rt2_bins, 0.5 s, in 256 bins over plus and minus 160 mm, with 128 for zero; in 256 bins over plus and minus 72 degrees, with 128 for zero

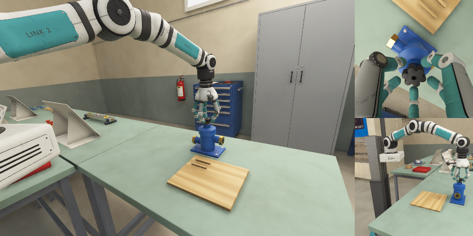R 652 -412 171, 1 1 -100, 66 75 1, 53, tips 0 -34 146, 33 -11 146, 20 28 147, -20 28 146, -32 -10 147. Base. Camera -103 -452 418, 93 23 -30, 21 -97 -8

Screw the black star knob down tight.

0 128 128 128 128 128 128 184 128 131 128 125 129 128 126 125 128 130 126 128 131 128 128 128 128 128
